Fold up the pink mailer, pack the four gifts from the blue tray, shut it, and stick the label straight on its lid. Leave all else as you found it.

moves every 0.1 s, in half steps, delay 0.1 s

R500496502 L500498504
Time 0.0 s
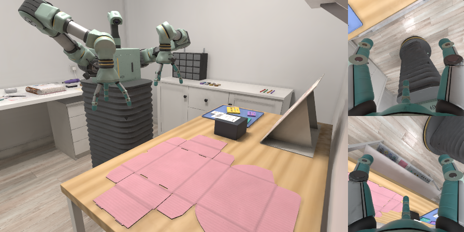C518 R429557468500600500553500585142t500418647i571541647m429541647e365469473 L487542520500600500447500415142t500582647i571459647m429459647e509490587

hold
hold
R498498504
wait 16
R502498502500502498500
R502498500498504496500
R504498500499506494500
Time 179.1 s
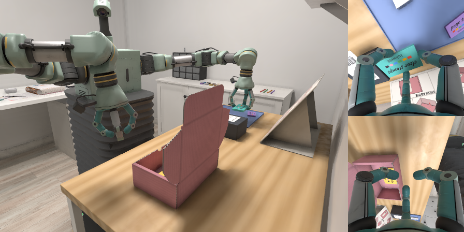C518 R459560388516599498468507595035t500475633i522513633m478513633e381503374 L584568503500600499556500583062t500537646i534481646m465480646e547514563

L425490408500502500500e508488439
L425496408e509494429
L425496406500502500500e508496422
L423496406e504498420
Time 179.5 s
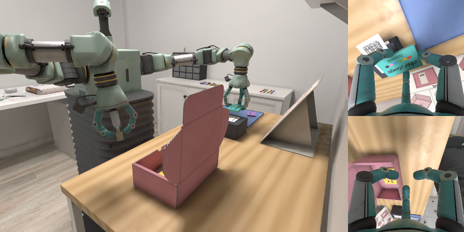C518 R459560388516599498468507595035t500475633i522513633m478513633e381503374 L571566486501600500557500582062t500537646i534481646m465480646e548512552

L423496406500502502500e503502416
L425496408e499502413
L425494408500502500500i484506496m517508496
L425496406498502500500
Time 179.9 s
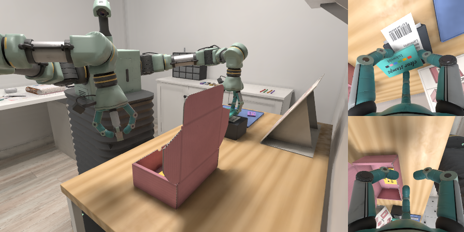C518 R459560388516599498468507595035t500475633i522513633m478513633e381503374 L558565469500600500557500582062t500537646i534481646m465480646e549512537

L425496406
L425496406498502500500
L425496408
L427496408500502500500
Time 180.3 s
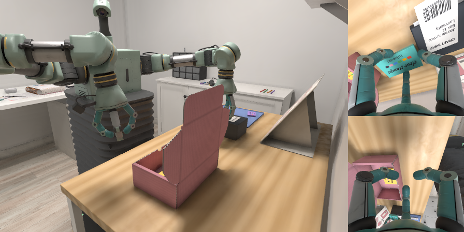C518 R459560388516599498468507595035t500475633i522513633m478513633e381503374 L545565452500600500558500581062t500536646i533480646m465480646e546512520

L429496410
L429498412i484507496m518507496
L431498414
L431498414498502500500
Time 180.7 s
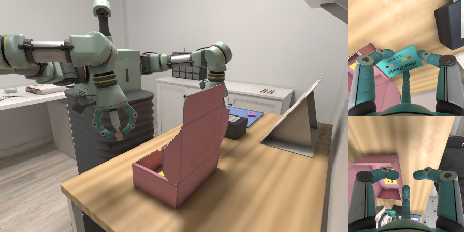C518 R459560388516599498468507595035t500475633i522513633m478513633e381503374 L535565437500600500559500581062t500536646i533480646m465480646e542512507

L431498414
L431500414
L431500414
L433498415
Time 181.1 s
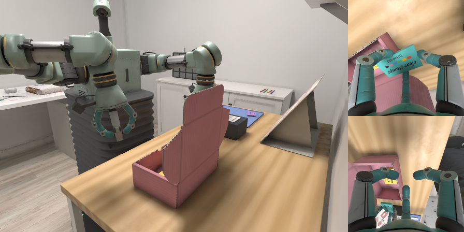C518 R459560388516599498468507595035t500475633i522513633m478513633e381503374 L521565419500600500559500580062t500536646i534480646m465479646e530512487

L433498415
L432500416
L438510423
L447522434
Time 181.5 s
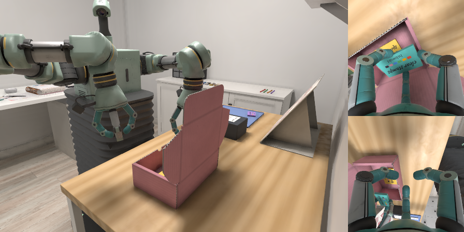C518 R459560388516599498468507595035t500475633i522513633m478513633e381503374 L511566405500600500559500580062t500536646i534480646m465479646e519511475

L466546458
L482566480
L493580493
L496582498
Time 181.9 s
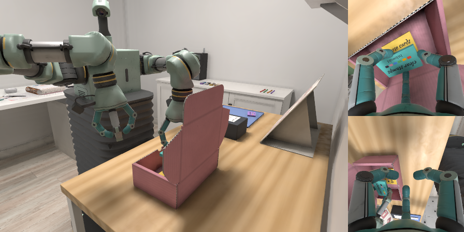C518 R459560387516599498468507595035t500475633i522513633m478513633e381502374 L503575395500600500559500580062t500536646i534480646m465479646e508519466

L496572500
L498556502t500493498i487505497m514506496
L498532504t500498499i496502499m505502499
Lt500501500i501500500m499500500
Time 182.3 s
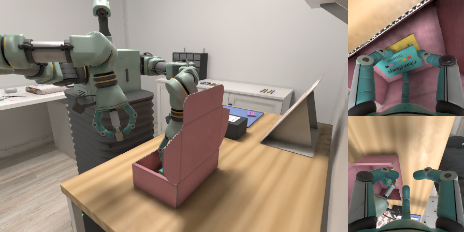C518 R459560388516599498468507595035t500475633i522513633m478513633e381503374 L503588394500600500559500580062t500536646i534480646m465479646e507526465

Lt500502500i502499500m498499500
L500498504t500503500i502498500m497498500
Lt500504500i503498500m497498500
hold
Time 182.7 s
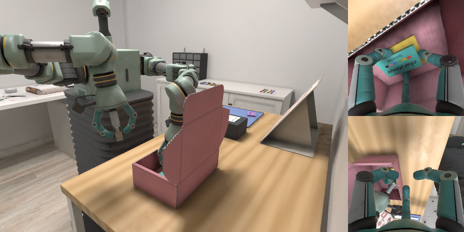C518 R459560388516599498468507595035t500475633i522513633m478513633e381503374 L503589394500600500559500580067t500539646i536479646m462478646e507526465

Lt500504500m499500500
L500494504
L500478504
L499456506m501500500
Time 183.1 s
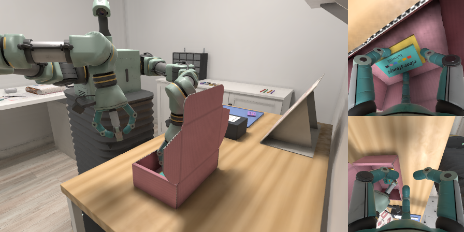C518 R459560388516599498468507595035t500475633i522513633m478513633e381503374 L503588394500600500559500580073t500544646i538477646m461477646e507526465

L499434506t500501501
L501420508
L503414508
L507416513
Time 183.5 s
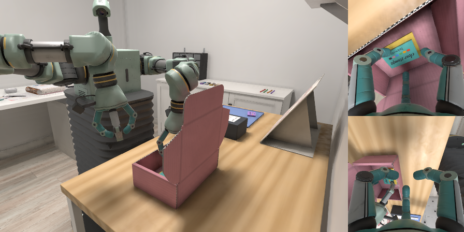C518 R459560388516599498468507595035t500475633i522513633m478513633e381503374 L503577395500600500559500580074t500545647i538477646m461477646e508520466

L521432532
L536450556i500501500
L546472581500504500500t500495500i495504500m505503500
L548486598500506500500t500498500i499501500m502502500e592504580
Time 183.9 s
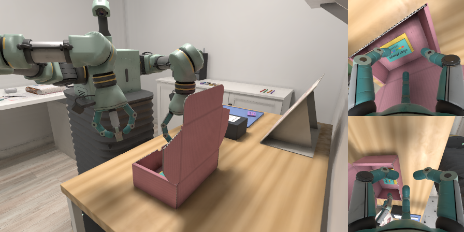C518 R459560387516599498468507595035t500475633i522513633m478513633e381503374 L507566400500600499560500580073t500544647i538478646m461477646e512512470

L547494607500508500500t500494499i494504499m506504499e591508588
L545496609500508500500t500501500i501499500m499500500
L545496609502510500500
L543496609502510502500
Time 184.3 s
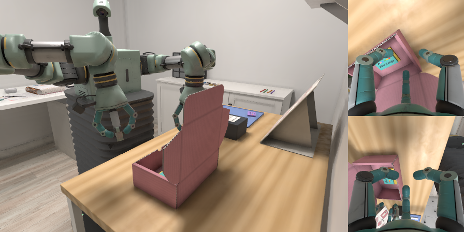C518 R459560388516599498468507595035t500475633i522513633m478513633e381503374 L515565419501600499563501577065t500541646i535480646m465480646e529512486

L545496609502508502500
L545496609502508502500
L545498609502508500500
L545498609502512500500
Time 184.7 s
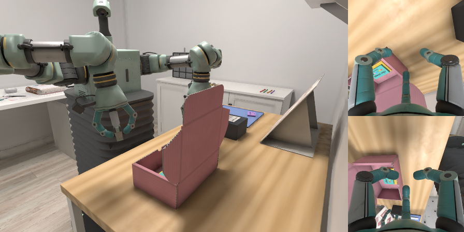C518 R459560388516599498468507595035t500475633i522513633m478513633e381503374 L524565440500600499568501573069t500542647i537479646m463479646e542512509

L547498609500524500500
L549498612500538500500
L548498614500550500500
L548498616502554500500
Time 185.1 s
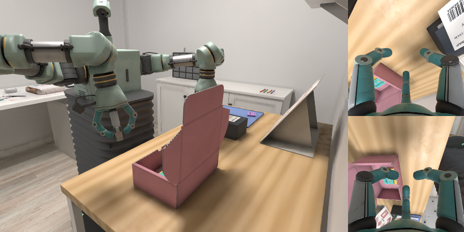C518 R459560388516599498468507595035t500475633i522513633m478513633e381503374 L531565457500600499579501562069t500542647i537479646m463479646e547512524

L548498616502554500500
L545498609502550500500
L530498576500534500500
L514498538
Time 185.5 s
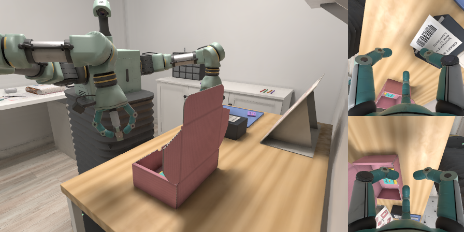C518 R459560388516599498468507595035t500475633i522513633m478513633e381503374 L540565479500600499595501532069t500542647i537479646m463479646e548510549

hold
hold
hold
hold
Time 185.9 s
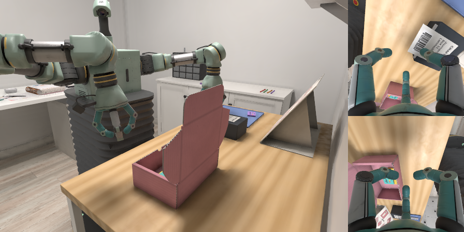C518 R459560388516599498468507595035t500475633i522513633m478513633e381503374 L541565480500600499595501530069t500542647i537479646m463479646e548510550

hold
hold
R500496504 L500498504
hold
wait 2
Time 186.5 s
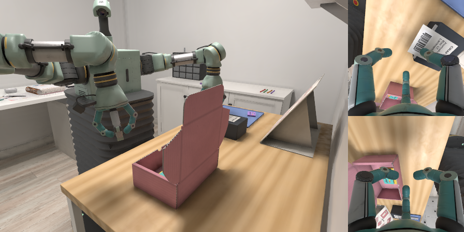C518 R459560388516599498468507595035t500475633i522513633m478513633e381503374 L541565480500600499595500530069t500542647i537479646m463479646e548510550

hold
L516498540502520498500
R498500500 L532498578502538498500
L547498609502552498500
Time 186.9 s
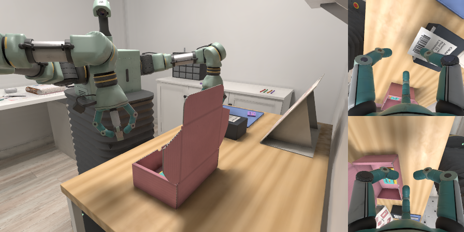C518 R459560388516599498468507595035t500475633i522513633m478513633e381503374 L543565485500600500598500520069t500542647i537479646m463479646e548510556

L548498616500554500500
L548498616500554500500
L548498614500552500500
L548498614500552500500
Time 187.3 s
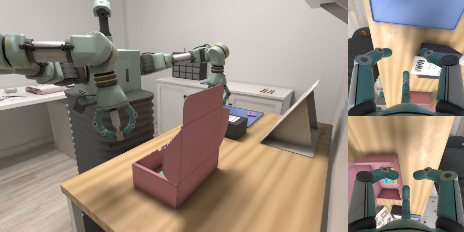C518 R459560388516599498468507595035t500475633i522513633m478513633e381503374 L552566506500600500599500488069t500542647i537479646m463479646e543511576

L547500611502552500500
L545516609502552500500
L544534603502550500500
L542548601500548500500
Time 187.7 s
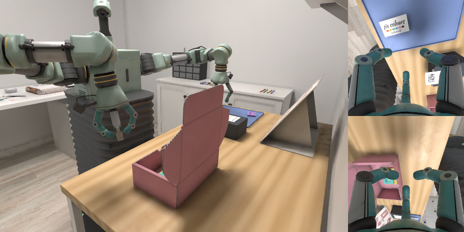C518 R459560388516599498468507595035t500475633i522513633m478513633e381503374 L560568526500600500591500458069t500542647i537479646m463479646e535516591

L539548593500544498500
L525534565500532498500
L511514531
hold
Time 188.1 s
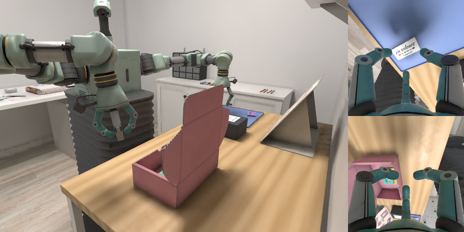C518 R459560388516599498468507595035t500475633i522513633m478513633e381503374 L566575538500600500580500439069t500542647i537479646m463479646e530520599

hold
hold
hold
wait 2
R496498500 L496496498
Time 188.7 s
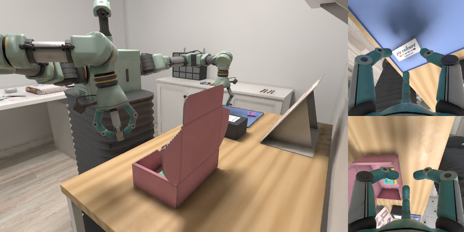C518 R459560388516599498468507595035t500475633i522513633m478513633e381503374 L566575538500600500579500439069t500542647i537479646m463479646e530520599

hold
hold
hold
hold
L500520496t500502500i502499500m499499500
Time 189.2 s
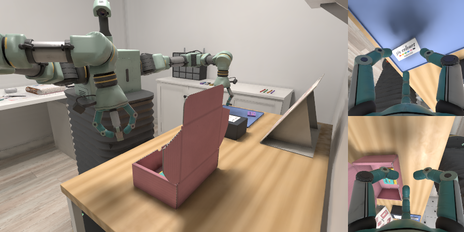C518 R459560388516599498468507595035t500475633i522513633m478513633e381503374 L566575538500600500579500439069t500542647i537479646m463479646e530520599

R498498500 L505542490500498500500
L507560487
L508560485
L503556488
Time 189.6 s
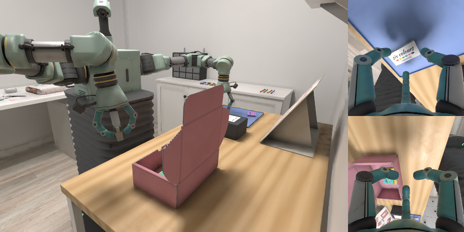C518 R459560388516599498468507595035t500475633i522513633m478513633e381503374 L567584536500600500580500440072t500544647i538478646m462478646e532521597

L501548494
L498530500
hold
hold
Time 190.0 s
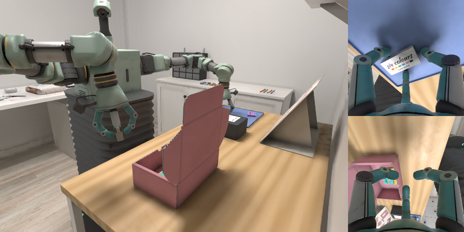C518 R459560388516599498468507595035t500475633i522513633m478513633e381503374 L567591535500600500580500440072t500544647i538478646m462478646e533522596

Lt500496500i497502501m503502501
Lt500488500i490506501m510506501
Lt500488500m510506500
Lt500487500i489506500m511506500
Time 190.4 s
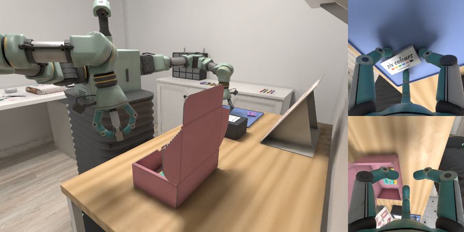C518 R459560388516599498468507595035t500475633i522513633m478513633e381503374 L567591535500600500580500440061t500537647i534480647m466481647e533522596

Lt500498500i495503500m505503500
Lt500495498i492505498m507504498
Lt500491496i486508495m513507495
Lt500487495i482510493m517509493
hold
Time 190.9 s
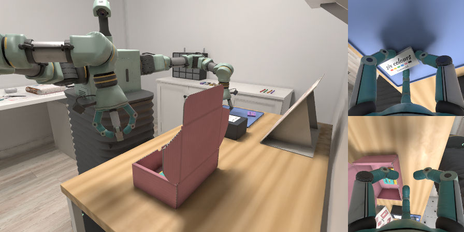C518 R459560388516599498468507595035t500475633i522513633m478513633e381503374 L567591535500600500580500440047t500530646i529484646m473485646e533522596

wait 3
L498496500
L498488500
L498472500
L498442500
L496420500
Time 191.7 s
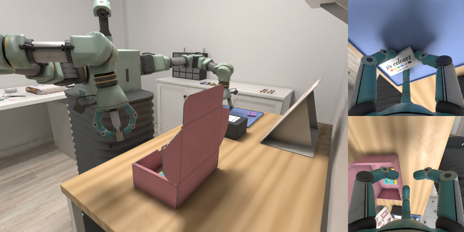C518 R459560388516599498468507595035t500475633i522513633m478513633e381503374 L567590535500600500580500440046t500529646i528484646m473485646e533522596

L496432500
hold
hold
L500496500
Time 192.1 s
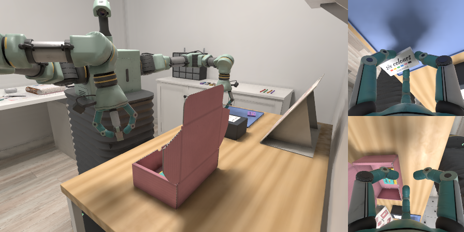C518 R459560388516599498468507595035t500475633i522513633m478513633e381503374 L567579535500600500580500440046t500529646i528484646m473485646e532520597

hold
L496494496500498500500
L485480472500486500500e512484479
L471464447500474500500e522474464
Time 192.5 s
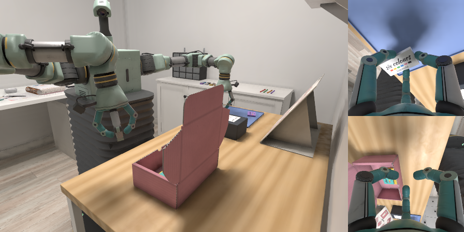C518 R459560388516599498468507595035t500475633i522513633m478513633e381503374 L567579535500600500580500440046t500529646i528484646m473485646e532520596

L464450426500464500500
L460448419500462500500
L460448419500462500500
L458452417500460500500
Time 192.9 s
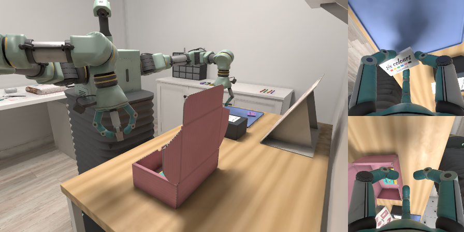C518 R459560388516599498468507595035t500475633i522513633m478513633e381503374 L562571522500600500591500459046t500529646i528484646m473485646e538514587

L453466407500454500500i483508494m516507494
L449480394500448500500
L444492384500444500500
L442496381500442500500
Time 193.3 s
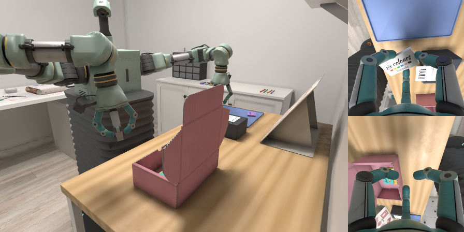C518 R459560388516599498468507595035t500475633i522513633m478513633e381503374 L555566507500600501598500482046t500529646i528484646m473485646e542511576

L442496381500442500500
L442496381498442500500e519492377
L442496381498442500500e513498375
L444496382498442500500e506502370
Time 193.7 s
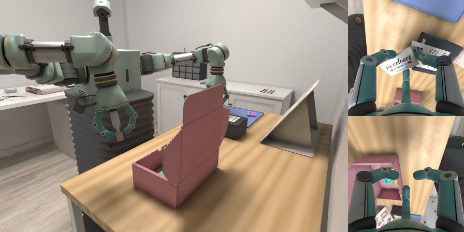C518 R459560388516599498468507595035t500475633i522513633m478513633e381503374 L544566483500600501598499522046t500529646i528484646m473485646e548509550

L444496382498442500500e499508371
L444496382498442500500
L444496382498442500500
L444496384498444500500
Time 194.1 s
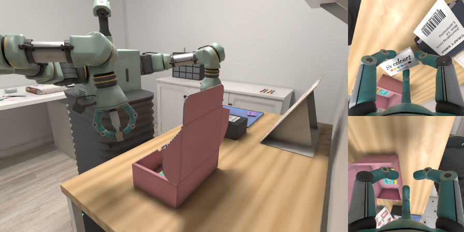C518 R459560388516599498468507595035t500475633i522513633m478513633e381503374 L535565461500600501584499554046t500529646i528484646m473485646e547510527

L445498388498458500500
L449500394498474500500
L450500398500486500500
L452498400498490500500
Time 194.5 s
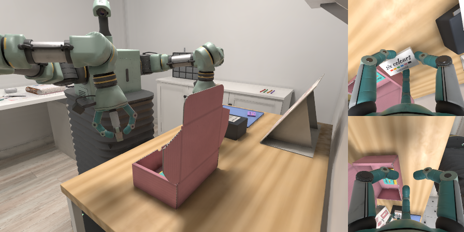C518 R459560388516599498468507595035t500475633i522513633m478513633e381503374 L527566443500600501569499572046t500529646i528484646m473485646e543511511

L452498400498492500500
L452500400498492500500t500490497i482508493
L452500398498492500500
L450500398498490500500
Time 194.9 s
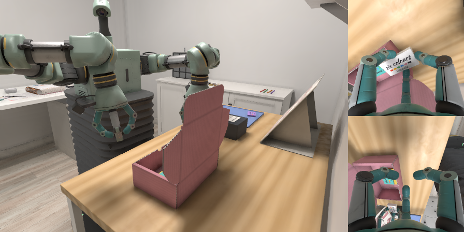C518 R459560388516599498468507595035t500475633i522513633m478513633e381503374 L517566422500600501564499577046t500529646i528483646m473485646e531511489

L452498400498490500500
L452500402498492500500
L453510415
L453524431
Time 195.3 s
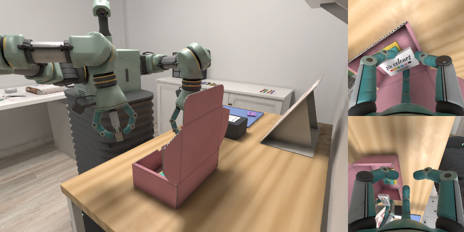C518 R459560387516599498468507595035t500475633i522513633m478513633e381503374 L509566404500600501560500580046t500529646i528483646m473485646e515512472

L466544456
L480558478m517507493
L493568493
L496572500
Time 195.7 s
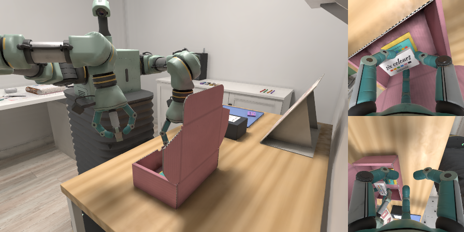C518 R459560387516599498468507595035t500475633i522513633m478513633e381503374 L503575395500600501560500580046t500529646i528483646m473485646e508518466

L498564502
L498554502500498500500t500493498i486506496m513505496
L498532504t500498499i495502499m505502499
Lt500501500i501500500m499500500
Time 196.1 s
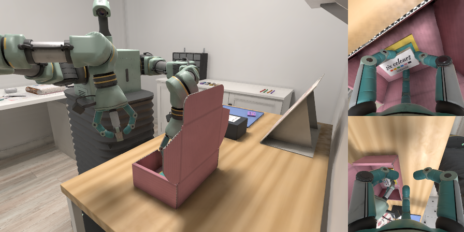C518 R459560388516599498468507595035t500475633i522513633m478513633e381503374 L503585395500600500559500580047t500529646i528483646m473485646e507524466

Lt500502500i502499500m498499500
Lt500503500i503498500m497498500
Lt500503500i504498501m497497501
Li504497501
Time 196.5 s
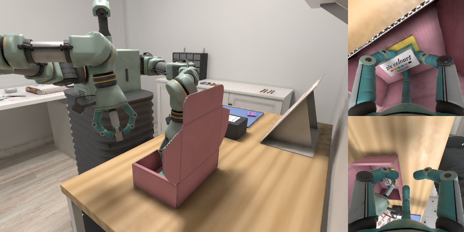C518 R459560388516599498468507595035t500475633i522513633m478513633e381503374 L503587395500600500559500581051t500533646i529483645m471484645e507525466

L500504504i504497501m496497501
Li505497501m495497501
Li505497502m495496502
L500500504i505496502m495496502
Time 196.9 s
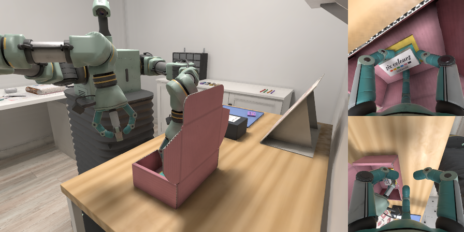C518 R459560388516599498468507595035t500475633i522513633m478513633e381503374 L503587395500600500559500581053t500534646i531482645m470483645e507525466

L500484504i505496502m494496502
L500464504i503498501
L499442506t500501500i498501500
L499428508t500502500i498502499m501501499
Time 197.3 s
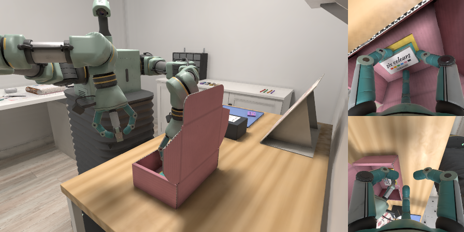C518 R459560387516599498468507595035t500475633i522513633m478513633e381503374 L503582395500600500559500581061t500534646i535479647m465480647e507521465

L501424510t500503500
L507426513m502501500
L521438532
L537452554t500506500i504498500m497498500
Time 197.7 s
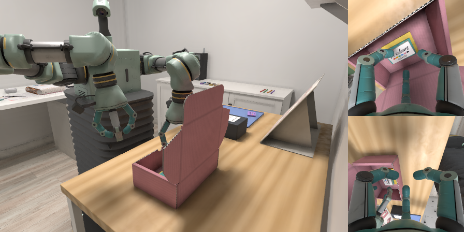C518 R459560387516599498468507595035t500475633i522513633m478513633e381503374 L504570397500600500559500581060t500537646i533481646m467481647e509513467

L554472576
L563484587500500500500m497498500
L567494593
L565494593e576504582
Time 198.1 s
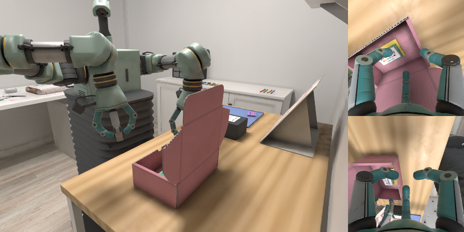C518 R459560388516599498468507595035t500475633i522513633m478513633e381503374 L515566410500600500559500581069t500543646i536479646m464479646e524511481

L565496593e568508580
L565496591
L565496591
L565496591
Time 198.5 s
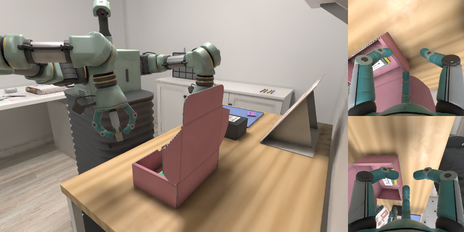C518 R459560388516599498468507595035t500475633i522513633m478513633e381503374 L525566425500600500559500581069t500543646i536479646m464479647e534511493

L567496593
L567496593
L568496596500498500500
L570496600500494500500
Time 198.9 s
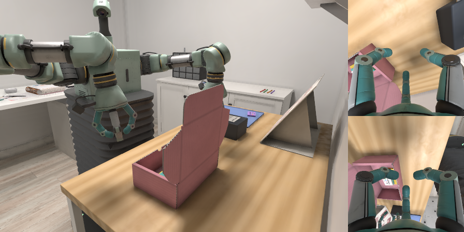C518 R459560388516599498468507595035t500475633i522513633m478513633e380503374 L538565443500600500559500581069t500543646i536479646m464479647e544511513

L574498602500492500500
L574498602502492500500
L574498602502492500500
L574498602502492500500
